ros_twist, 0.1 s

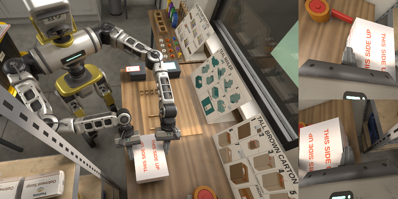R 598 -38 157, 57 -28 -77, -48 -87 -4, 0. L 684 107 158, 49 -41 -77, -57 -82 8, 0. Base. Camera 783 -119 948, -40 38 -84, 64 77 4

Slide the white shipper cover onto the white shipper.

right_twist: {linear: {x: 0.003, y: 0.002, z: -0.064}, angular: {x: 0.00, y: 0.00, z: 0.00}}
right_gripper: {position: 0.000}
left_twist: {linear: {x: -0.009, y: -0.006, z: -0.069}, angular: {x: 0.00, y: 0.00, z: 0.00}}
left_gripper: {position: 0.000}
cmd_vel: {linear: {x: 0.000, y: 0.000}, angular: {z: 0.00}}
